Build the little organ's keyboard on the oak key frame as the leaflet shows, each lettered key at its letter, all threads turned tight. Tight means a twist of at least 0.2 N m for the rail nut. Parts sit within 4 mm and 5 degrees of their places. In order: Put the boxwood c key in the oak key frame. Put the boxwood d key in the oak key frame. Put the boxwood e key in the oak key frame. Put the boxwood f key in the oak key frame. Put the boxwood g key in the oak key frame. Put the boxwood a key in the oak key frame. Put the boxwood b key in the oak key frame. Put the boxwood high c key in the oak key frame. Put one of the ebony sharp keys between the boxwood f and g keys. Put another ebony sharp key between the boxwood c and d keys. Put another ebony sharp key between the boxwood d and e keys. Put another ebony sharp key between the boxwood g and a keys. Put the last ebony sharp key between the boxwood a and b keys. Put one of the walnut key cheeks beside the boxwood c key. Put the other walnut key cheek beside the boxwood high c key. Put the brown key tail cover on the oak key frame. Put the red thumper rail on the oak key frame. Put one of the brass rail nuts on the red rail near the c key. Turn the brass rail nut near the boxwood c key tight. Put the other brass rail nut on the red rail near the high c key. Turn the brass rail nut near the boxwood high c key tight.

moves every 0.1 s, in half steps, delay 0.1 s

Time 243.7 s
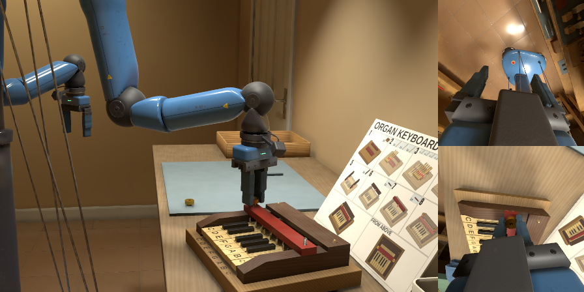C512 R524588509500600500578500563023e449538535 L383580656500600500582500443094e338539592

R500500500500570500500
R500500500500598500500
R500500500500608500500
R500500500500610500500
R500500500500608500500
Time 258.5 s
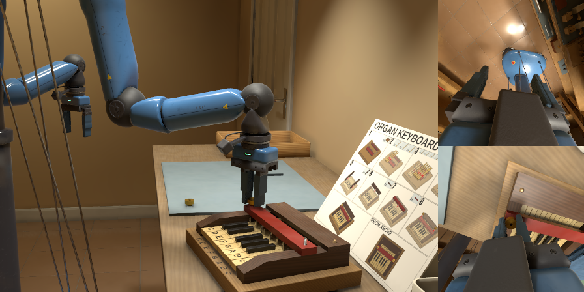C512 R524589509500600500561500421023e449538535 L383580656500600500582500443094e338539592

R500500500500610500500
R500500500500610500500
R500500500500610500500
R500500500500610500500
R500500500500610500500
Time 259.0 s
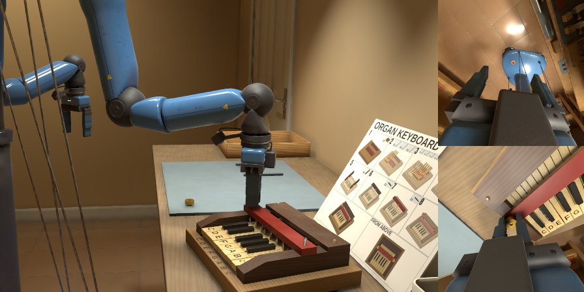C512 R524589510500600500470500405023e449538535 L383580656500600500582500443094e338539592

R501500498500610500500
R501500498500608500500
R501500498500608500500
R500500500500610500500
R498500499500610500500
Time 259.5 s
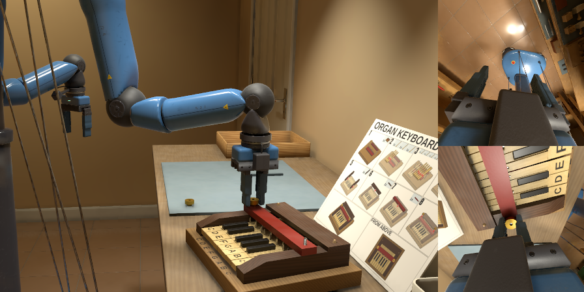C512 R524589510500600500402500479023e449538535 L383580656500600500582500443094e338539592

R498500499500610500500
R498502499500610500500
R498502499500610500500
R498502499500610500500
R498502499500608500500
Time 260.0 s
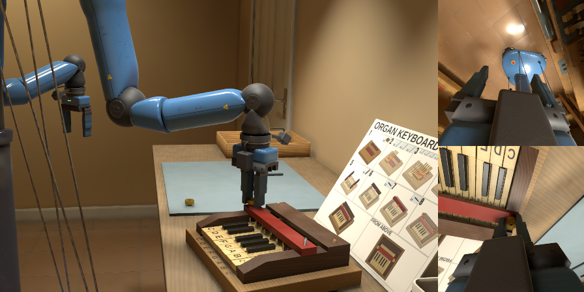C512 R525589510500600500434500575023e449538535 L383580656500600500582500443094e338539592

R498502499500608500500
R498502499500584500500
R498502499500540500500
hold
hold
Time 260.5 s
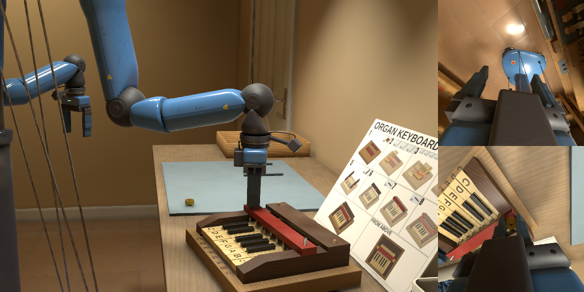C512 R525589510500600500508500600023e449538535 L383580656500600500582500443094e338539592

R498502499500500500511
hold
hold
hold
hold
hold
